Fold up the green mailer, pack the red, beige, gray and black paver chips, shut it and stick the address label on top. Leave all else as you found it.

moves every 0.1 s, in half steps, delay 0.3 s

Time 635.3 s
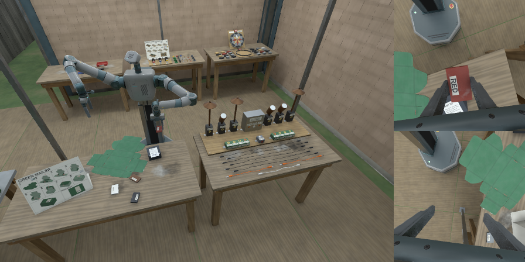C540 R246772636500600500524500403128e204677707 L404816627500600500600500506054e483749663

B487500503
B496503501
B498511501
B496522502
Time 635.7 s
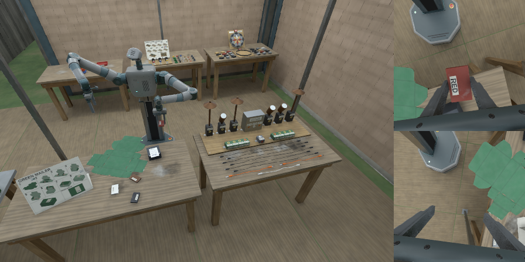C540 R248772653500600500526500404128e205677720 L406815648500600499600500508054e484750683

B493533503
B490543505
B487551506
B486557507
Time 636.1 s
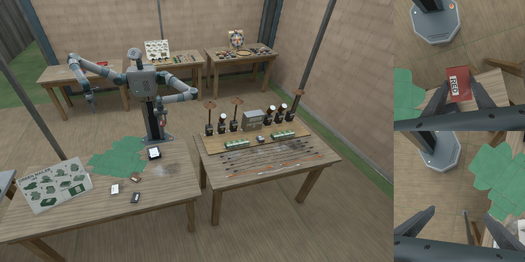C540 R252774653500600501527501404128e209677722 L410816650500600500600500509054e489750686

B485561507
B485564507
B484565507
B484565507
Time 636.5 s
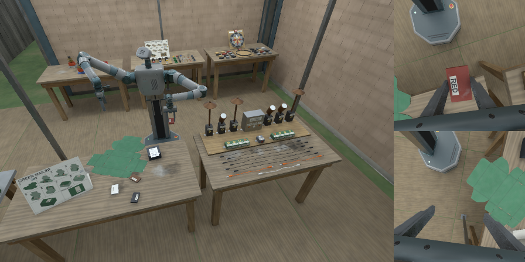C540 R276772661500600500529500404128e230677727 L434816659500600500599500511054e511749696

B485564508
B486560507
B487554506
B489547505
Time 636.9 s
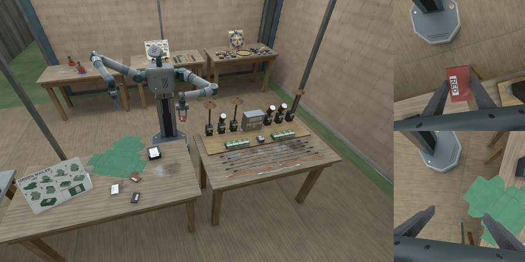C540 R301773667500600501530501405128e258677734 L459816669500600500599500512054e539749708

B491539505
B493530504
B495520503
B498509501
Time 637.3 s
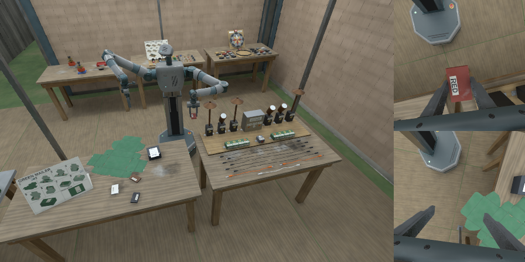C540 R328772675499600500532501405128e282677740 L486816680499600500599501514054e563749720

hold
hold
hold
hold
